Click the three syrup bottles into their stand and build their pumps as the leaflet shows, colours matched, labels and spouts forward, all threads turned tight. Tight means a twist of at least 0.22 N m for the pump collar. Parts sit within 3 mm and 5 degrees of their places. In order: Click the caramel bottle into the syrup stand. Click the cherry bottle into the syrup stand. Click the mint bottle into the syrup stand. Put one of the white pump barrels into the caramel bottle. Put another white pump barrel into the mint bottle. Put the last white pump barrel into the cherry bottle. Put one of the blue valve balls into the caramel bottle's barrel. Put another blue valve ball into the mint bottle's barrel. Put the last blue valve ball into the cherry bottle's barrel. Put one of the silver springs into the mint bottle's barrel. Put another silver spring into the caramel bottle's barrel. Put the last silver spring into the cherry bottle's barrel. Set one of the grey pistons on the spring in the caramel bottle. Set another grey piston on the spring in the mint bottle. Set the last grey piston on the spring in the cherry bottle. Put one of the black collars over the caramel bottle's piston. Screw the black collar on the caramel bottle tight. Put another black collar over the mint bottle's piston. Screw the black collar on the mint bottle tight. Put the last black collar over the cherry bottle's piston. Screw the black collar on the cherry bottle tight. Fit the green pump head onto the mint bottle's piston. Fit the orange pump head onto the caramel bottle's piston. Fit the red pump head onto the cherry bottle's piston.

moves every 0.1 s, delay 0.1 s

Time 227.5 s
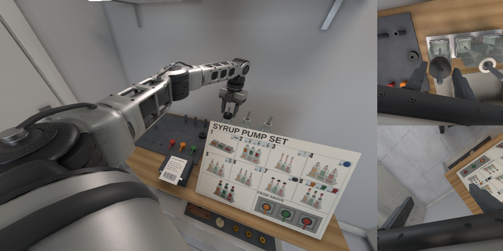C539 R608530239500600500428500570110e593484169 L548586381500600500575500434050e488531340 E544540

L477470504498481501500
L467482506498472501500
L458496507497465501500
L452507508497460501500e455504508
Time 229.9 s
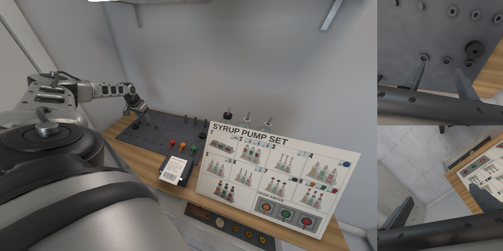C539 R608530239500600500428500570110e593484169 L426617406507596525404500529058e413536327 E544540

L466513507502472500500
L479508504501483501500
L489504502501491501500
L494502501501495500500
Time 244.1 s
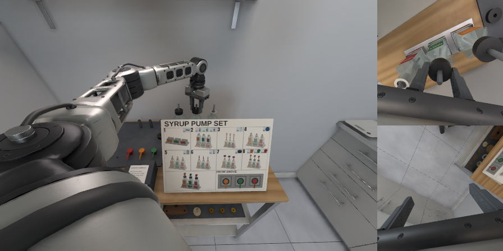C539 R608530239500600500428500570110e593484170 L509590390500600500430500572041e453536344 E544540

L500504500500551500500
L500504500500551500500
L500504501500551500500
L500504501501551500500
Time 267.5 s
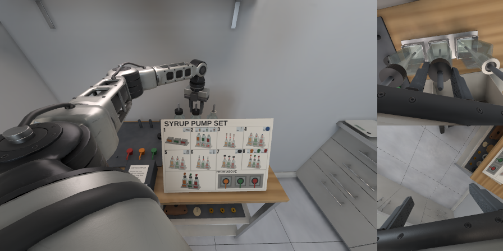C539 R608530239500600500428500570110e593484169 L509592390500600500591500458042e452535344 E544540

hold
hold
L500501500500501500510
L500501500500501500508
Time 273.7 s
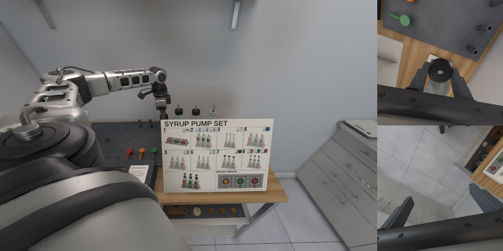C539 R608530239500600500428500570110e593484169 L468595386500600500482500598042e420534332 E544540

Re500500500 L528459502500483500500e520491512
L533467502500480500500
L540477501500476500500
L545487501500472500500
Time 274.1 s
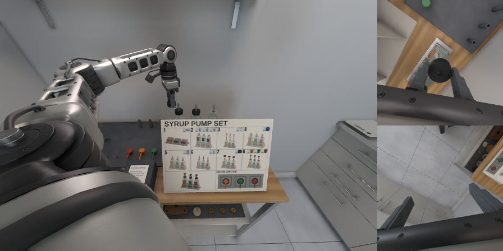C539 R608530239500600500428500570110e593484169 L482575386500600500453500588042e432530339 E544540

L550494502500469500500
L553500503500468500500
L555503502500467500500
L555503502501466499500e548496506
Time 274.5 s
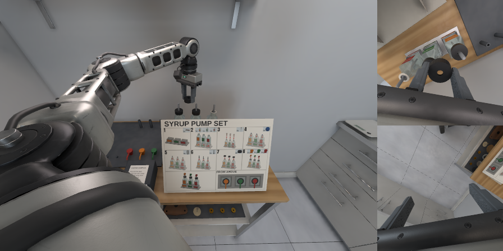C539 R608530239500600500428500570110e593484169 L502573387499600500422500562042e446530343 E544540

L552504502501467499500
L548504502501470499500
L535504502500479500500
L520503501500488500500
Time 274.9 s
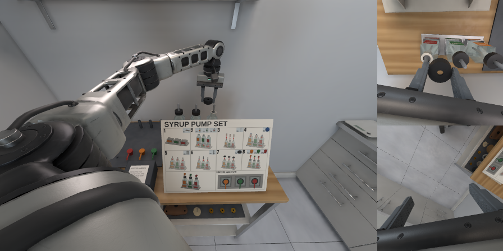C539 R608531239500600500428500570110e593484169 L527575388500600500401500513042e472529344 E544540

L509502501501493499500
L505501501501496499500
hold
hold
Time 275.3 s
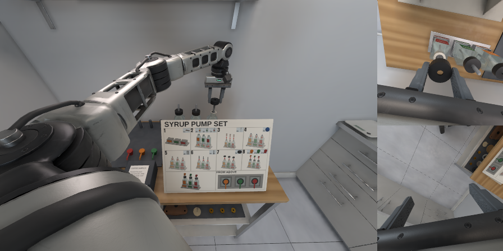C539 R608531239500600500428500570110e594484169 L532576388500600501400500503042e475529344 E544540

hold
hold
hold
L500502499
L500504499
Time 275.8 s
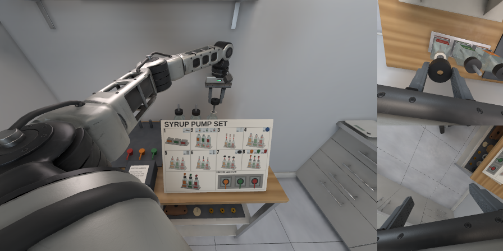C539 R608531239500600500428500570110e593484169 L531576388500600501400500504042e475530344 E544540

L499509500
L499514500
L500518500
L500520500
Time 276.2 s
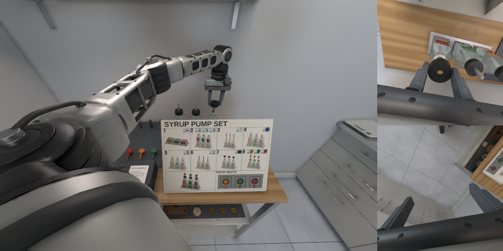C539 R608531239500600500428500570110e593484169 L531580388500600501400500504042e474531344 E544540

L500518501
L500516501
L501511500
L500506500
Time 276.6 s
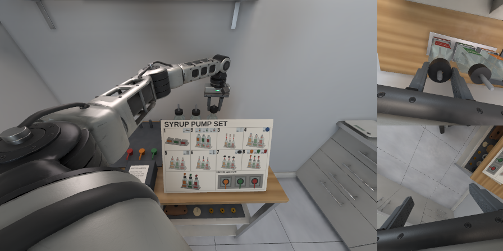C539 R608531239500600500428500570110e593484169 L531589388500600501400500504042e474536344 E544540

L500502500
hold
hold
L500500500499500500510
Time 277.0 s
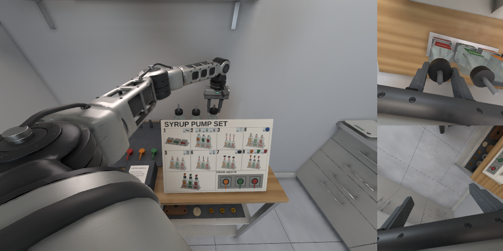C539 R608531239500600500428500570110e593484169 L531590388500600501400500504042e474536344 E544540

L500500500499500500508
hold
hold
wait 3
L500501501500500500488
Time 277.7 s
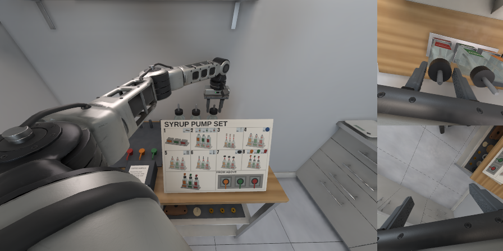C539 R608531239500600500428500570110e593484169 L531590388500600500400500504050e475536344 E544540

hold
hold
hold
L500501500500501500494
L500503500500508500500
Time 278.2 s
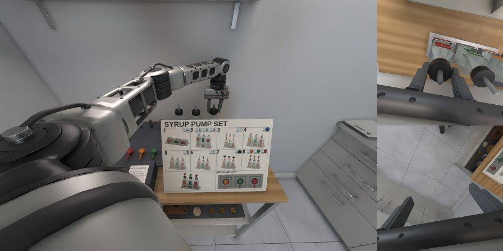C539 R608531239500600500428500570110e593484169 L531590389500600500400500504042e475536344 E544540

L500504500500518500500
L500505501500532500500e500498500
L500505501500545500500
L500505500500550500500
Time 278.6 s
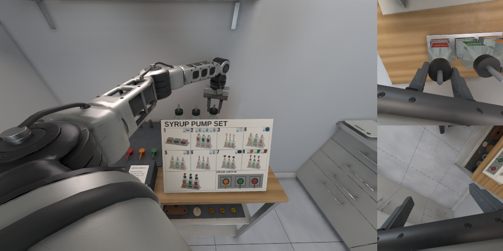C539 R608531239500600500428500570110e593484170 L531590389500600500412500548042e475535344 E544540

L500505500500551500500
L500505500500552501500
L500505500500552501500
L500505500500551500500e501499501
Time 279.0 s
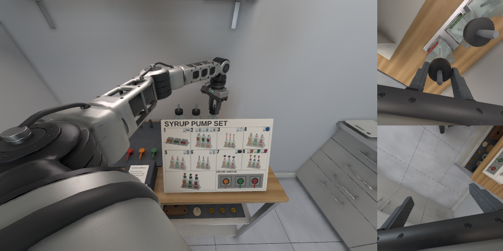C539 R608530239500600500428500570110e593484170 L531590389500600500462500593042e475535344 E544540

L500505500500551500500e500497501
L500505500500552500500
L500505500500552500500
L500505500500551500500
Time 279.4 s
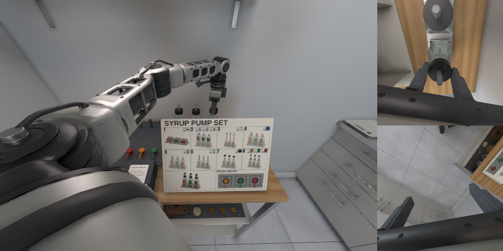C539 R608530239500600500428500570110e593484170 L531589389500600500547500588042e475534344 E544540

L500505500500551500500
L500505500500552500500
L500505500501552500500e499499501
L500505500501551500500
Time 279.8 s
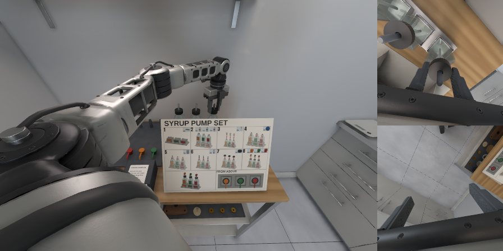C539 R608530239500600500428500570110e593484170 L531590389500600500596500530042e475535344 E544540

L500505500500551500500
L500505500500552500500
L500505500500550500500
L500504500500538501500
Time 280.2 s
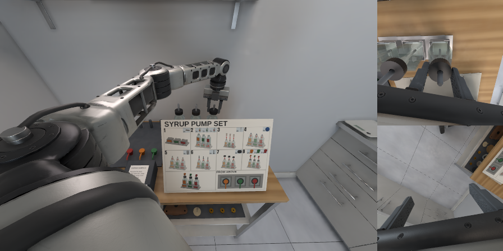C539 R608531239500600500428500570110e593484170 L531590389500600501593500463042e475535344 E544540

L500503500500524501500
L500502500500512500500
hold
hold
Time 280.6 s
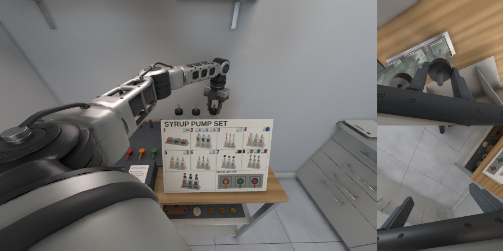C539 R608531239500600500428500570110e593484169 L531590389500600500577500436042e475535344 E544540

L500502500500501501510
L500502500500501500508
L500501500500499500500
L500500500500492500500
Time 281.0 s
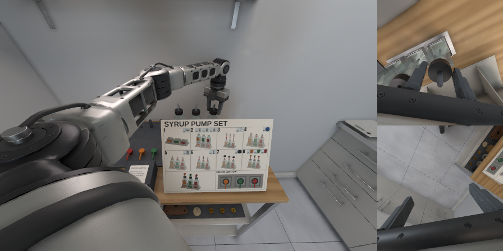C539 R608531239500600500428500570110e593484169 L531591389500600500577500436050e475536344 E544540

L500500500500482500500e502497501
L500500500500467500500
L500499500500454500500
L500500500500449500500
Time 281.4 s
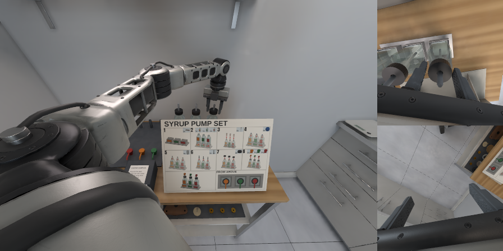C539 R608530239500600500428500570110e593484169 L531590389500600500598500479050e475535344 E544540

L500501500500447500500e501500500
L500500500500447500500
L500499500500447499500
L500500499500447500500e499499500
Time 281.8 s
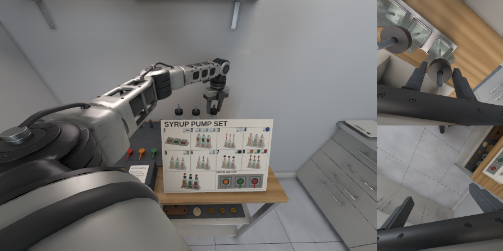C539 R608531239500600500428500570110e593484169 L531591389500600500582500557050e475536344 E544540

L500500500500448500500
L501500500500448500500
L500501500500447500500
L500500500500447500500e500497500
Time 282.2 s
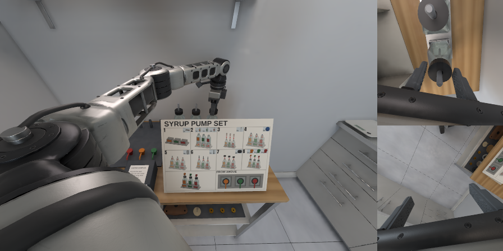C539 R608530239500600500428500570110e593484169 L531590389500600500526500597050e475535344 E544540

L499500500500447500500
L500499500500447500500
L500500500500447500500
L500500500500448499500
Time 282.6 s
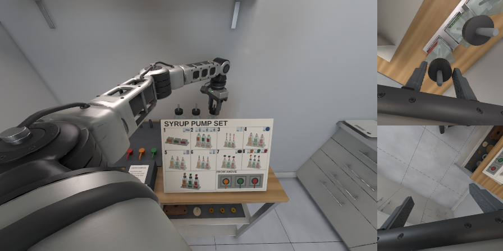C539 R608530239500600500428500570110e593484169 L531590389500600500439499579050e475535344 E544540

L500500500500448499500
L500500500500447500500e500497500
L500500500500447500500
L500499500500447500500
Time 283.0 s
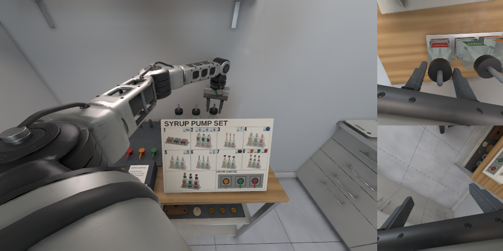C539 R608530239500600500428500570110e593484169 L531590389500600500402500521050e475535344 E544540

L500500500500447500500
L500501500500447500500
L500500500500448499500
L500500500500448499500e499497501
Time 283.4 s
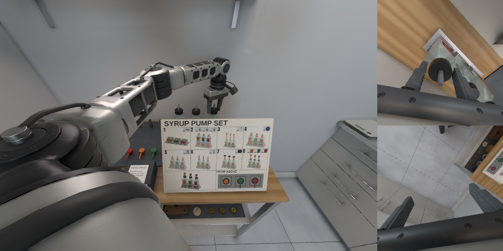C539 R608530239500600500428500570110e593484169 L531590389500600500424500435050e475536344 E544540

L500500500500449500500
L500499500500461500500
L500500499500476500500
L500500500500489500500
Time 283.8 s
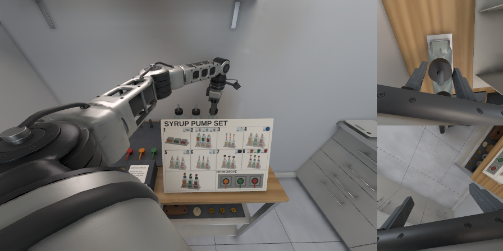C539 R608530239500600500428500570110e593484169 L531590389500600500473500404050e475535344 E544540

L500501500500497500500
hold
L500500500500500500488
hold
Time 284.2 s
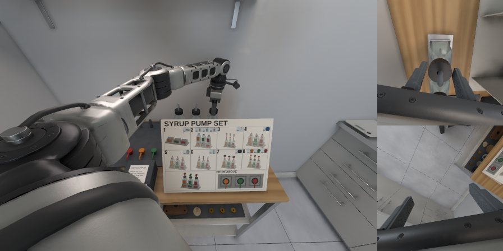C539 R608530239500600500428500570110e593484169 L531590389500600500476500403050e475535344 E544540

hold
hold
L500500500500502500500
L500501500500508500494
L500503500500517500500
